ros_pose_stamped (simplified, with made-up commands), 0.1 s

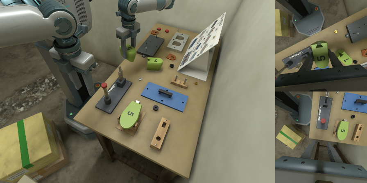R 427 -318 1047, 0 0 -100, 100 2 0, 52. L 401 63 951, -1 0 -100, 29 96 0, 57. Base. Camera 756 -548 1477, -27 57 -78, 89 46 3
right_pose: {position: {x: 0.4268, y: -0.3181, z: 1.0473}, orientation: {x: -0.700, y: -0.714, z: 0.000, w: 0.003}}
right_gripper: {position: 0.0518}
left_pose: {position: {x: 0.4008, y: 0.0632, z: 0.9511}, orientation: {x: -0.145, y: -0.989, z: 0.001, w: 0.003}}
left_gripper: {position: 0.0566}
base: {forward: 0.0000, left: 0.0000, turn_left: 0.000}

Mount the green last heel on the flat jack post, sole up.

right_pose: {position: {x: 0.4264, y: -0.3179, z: 1.0482}, orientation: {x: -0.700, y: -0.714, z: 0.000, w: 0.003}}
left_pose: {position: {x: 0.4032, y: 0.0482, z: 0.9634}, orientation: {x: -0.041, y: -0.999, z: 0.001, w: 0.003}}
left_gripper: {position: 0.0466}
base: {forward: 0.0001, left: -0.0001, turn_left: 0.000}
